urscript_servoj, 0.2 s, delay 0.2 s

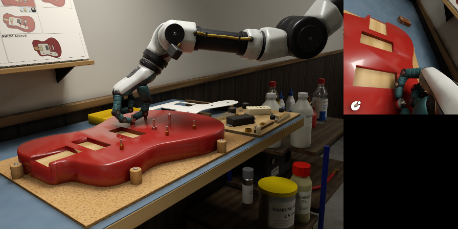R joints 45 7 53 12 -62 -11, 668 -287 54, 0 0 -100, 100 10 0, 1, tips 7 35 106, 28 58 108, 6 44 70, -10 41 63, -21 40 56. Torso joints 442. Base. Camera 736 478 258, -21 -95 -24, -97 22 -4
servoj([0.7873, 0.1239, 0.9270, 0.2032, -1.0778, -0.1928])
rq_move(252)
set_thumb([0.007, 0.035, 0.106])
set_index([0.028, 0.058, 0.108])
set_middle([0.006, 0.044, 0.070])
set_ring([-0.010, 0.041, 0.063])
set_little([-0.021, 0.040, 0.056])
set_torso([0.442])
set_base([0.000, 0.000, 0.0000])

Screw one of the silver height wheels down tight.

servoj([0.7883, 0.1239, 0.9244, 0.2029, -1.0757, -0.1932])
rq_move(255)
set_thumb([0.014, 0.040, 0.104])
set_index([0.024, 0.051, 0.106])
set_middle([0.006, 0.044, 0.069])
set_base([0.000, 0.000, -0.0002])
